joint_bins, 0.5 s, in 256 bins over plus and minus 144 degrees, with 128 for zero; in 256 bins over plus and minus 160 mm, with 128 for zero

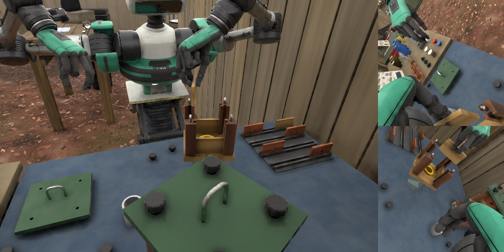R joints 132 89 -88 121 115 -79 -22, 405 -282 294, 13 -7 -99, 54 84 1, 44, tips 15 17 125, 23 76 126, 7 76 125, -10 40 66, -22 39 60. L joints 118 33 -83 83 125 -76 -55, 516 12 307, 20 -5 -98, 26 97 0, 3, tips 14 -35 125, 23 -52 126, 6 -55 125, -10 -43 56, -22 -42 51. Torso joints 198. Base. Camera 1057 -170 513, -82 26 -51, 30 95 0

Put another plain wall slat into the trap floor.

128 128 128 128 128 128 128 116 128 128 128 128 128 128 128 128 128 128 128 128 128 128 128 127 127 128 127 128 128 127 0 128 128 128 128 128 128 128 128 128 128 128 128 128 128 128 128 128 128 128
